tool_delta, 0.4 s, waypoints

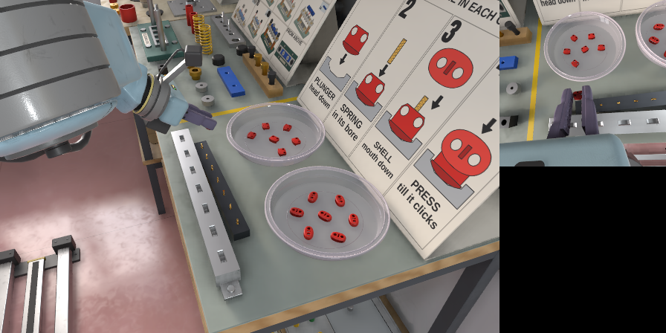R -77 378 544, 75 62 25, 38 -9 -92, 15. Base. Camera 445, -1 66 75, 100 2 0

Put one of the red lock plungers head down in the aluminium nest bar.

R477486477496532505491 B500499500
